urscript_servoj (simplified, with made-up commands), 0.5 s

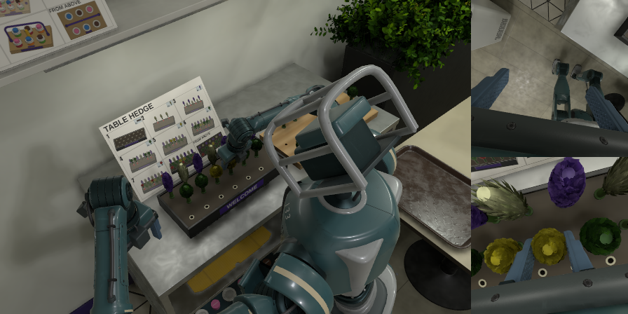R joints 78 49 -80 117 63 -92 83, 470 -206 956, 33 -10 -94, -30 -95 0, 41. L joints 129 64 -94 109 117 -112 50, 362 297 1183, 1 0 -100, 0 -100 0, 110. Torso joints 397. Base. Camera -82 519 1897, 41 -57 -71, -84 -53 -6
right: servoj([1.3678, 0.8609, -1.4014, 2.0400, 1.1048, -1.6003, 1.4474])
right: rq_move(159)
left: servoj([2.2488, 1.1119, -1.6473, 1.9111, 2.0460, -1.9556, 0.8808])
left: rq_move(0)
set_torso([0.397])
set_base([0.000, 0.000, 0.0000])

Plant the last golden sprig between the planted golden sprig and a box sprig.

right: servoj([1.3740, 0.8545, -1.3978, 2.0319, 1.1173, -1.6118, 1.4414])
right: rq_move(124)
left: servoj([2.2480, 1.1109, -1.6478, 1.9112, 2.0451, -1.9543, 0.8810])
set_base([0.000, 0.000, -0.0001])
